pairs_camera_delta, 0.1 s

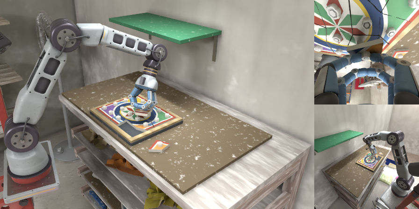R -74 21 1260, -27 96 -1, 86 24 -44, 14, tips 18 -16 131, 18 14 131, -18 6 129, -18 -5 129. Base. Camera 712, 0 -88 -47

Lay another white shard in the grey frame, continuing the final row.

position x=-34 y=+8 z=-9 rotation rx=+0.0 ry=+16.4 rz=+8.6 grip=-14 thumb thumb_x=+0 thumb_y=+11 thumb_z=-6 index index_x=+0 index_y=-18 index_z=-11 middle middle_x=+0 middle_y=-13 middle_z=-8 ring ring_x=+0 ring_y=+14 ring_z=-9 | base forward=+0 left=+0 turn_left=+0.0
